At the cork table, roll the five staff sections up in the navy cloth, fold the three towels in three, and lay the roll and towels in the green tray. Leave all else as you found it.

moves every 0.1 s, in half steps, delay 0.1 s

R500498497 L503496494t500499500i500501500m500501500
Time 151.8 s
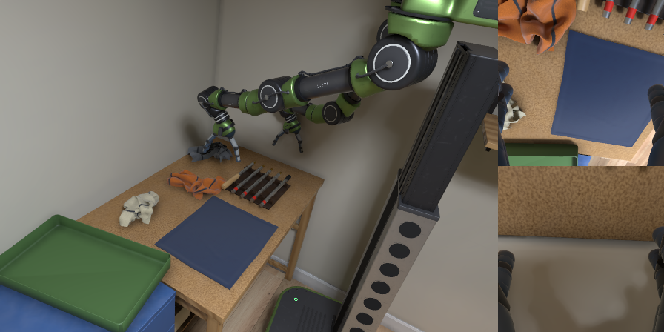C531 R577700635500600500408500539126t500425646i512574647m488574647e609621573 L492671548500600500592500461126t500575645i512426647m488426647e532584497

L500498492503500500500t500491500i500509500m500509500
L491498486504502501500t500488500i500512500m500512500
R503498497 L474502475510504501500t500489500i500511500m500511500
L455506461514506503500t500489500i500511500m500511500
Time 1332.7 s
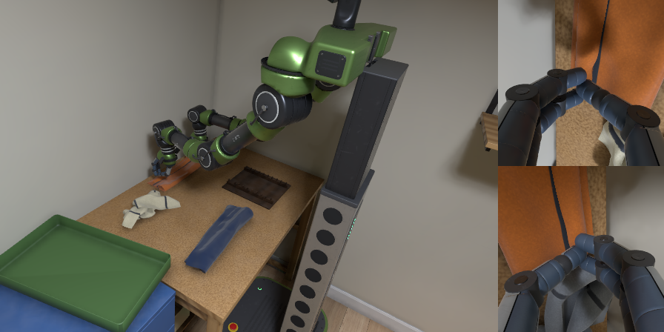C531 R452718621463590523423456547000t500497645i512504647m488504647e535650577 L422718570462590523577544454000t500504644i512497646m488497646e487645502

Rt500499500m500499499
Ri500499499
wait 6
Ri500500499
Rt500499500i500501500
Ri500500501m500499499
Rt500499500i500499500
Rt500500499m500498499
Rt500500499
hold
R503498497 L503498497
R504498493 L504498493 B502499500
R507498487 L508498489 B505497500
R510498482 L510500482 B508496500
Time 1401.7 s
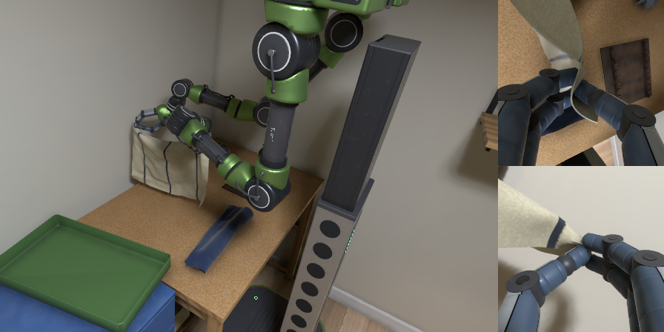C531 R407653555413544479457410490000t500500643i512509646m488510647e533618546 L472653524502588548570464561000t500501644i512491645m488494648e527632438

L501500499
hold
hold
hold
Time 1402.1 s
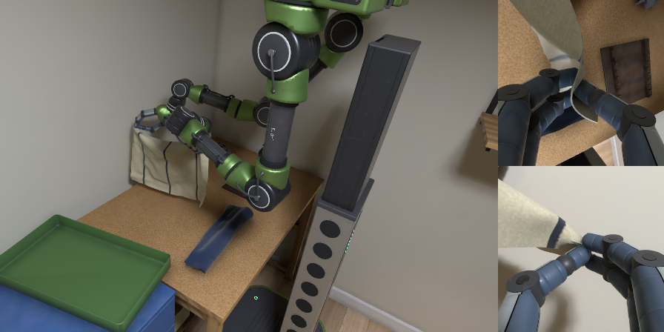C531 R407653555413544479457410490000t500500643i512509646m488510647e533618546 L472653524502588548570464561000t500501644i512491645m488494648e527632438

hold
hold
hold
hold
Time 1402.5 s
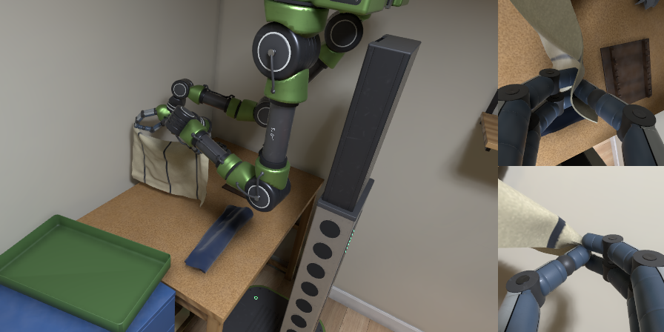C531 R407653555413544479457410490000t500500643i512509646m488510647e533618546 L472653524502588548570464561000t500501644i512491645m488494648e527632438

hold
hold
hold
hold
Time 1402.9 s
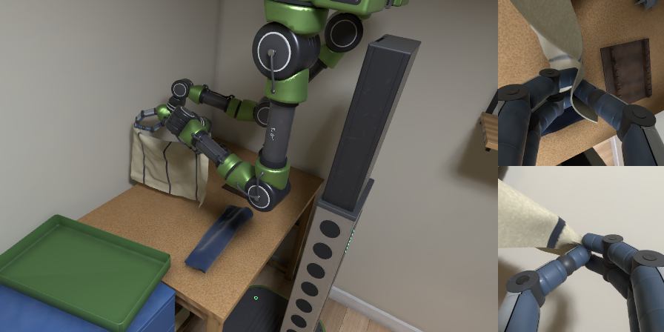C531 R407653555413544479457410490000t500500643i512509646m488510647e533618546 L472653524502588548570464561000t500501644i512491645m488494648e527632438

hold
hold
hold
hold
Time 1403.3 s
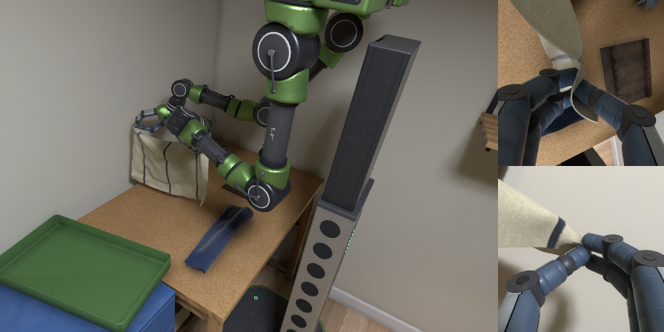C531 R407653555413544479457410490000t500500643i512509646m488510647e533618546 L472653524502588548570464561000t500501644i512491645m488494648e527632438

hold
hold
hold
hold
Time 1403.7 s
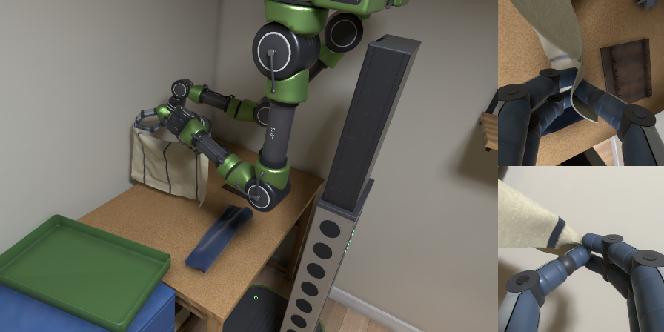C531 R407653555413544479457410490000t500500643i512509646m488510647e533618546 L472653524502588548570464561000t500501644i512491645m488494648e527632438

hold
hold
hold
hold
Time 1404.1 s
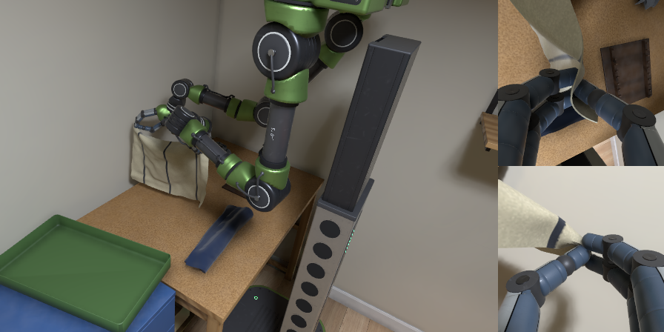C531 R407653555413544479457410490000t500500643i512509646m488510647e533618546 L472653524502588548570464561000t500501644i512491645m488494648e527632438

hold
hold
hold
hold
